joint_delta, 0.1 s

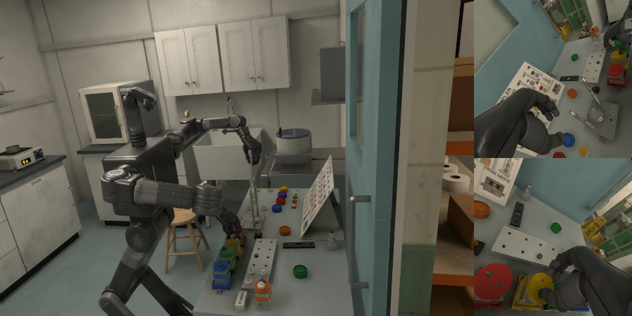R joints 82 2 -112 116 48 -101 138, 319 34 116, 0 1 -100, 94 -33 0, 21, tips 15 30 124, 24 66 126, 7 65 125, -10 40 64, -22 40 58. L joints 69 99 -63 113 112 -62 -29, 349 416 304, 0 0 -100, -77 64 0, 27, tips 15 -26 125, 24 -67 125, 6 -68 125, -10 -40 66, -21 -39 60. Torso joints 371. Base. Camera 704 -1139 867, -25 91 -32, 97 23 -10

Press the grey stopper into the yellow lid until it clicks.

R484495479484482508504502t500499501i500501501m500500500r500500502l500500500 L500497501497499498501501t500500500m500500500r500500500l500500500 B500500500
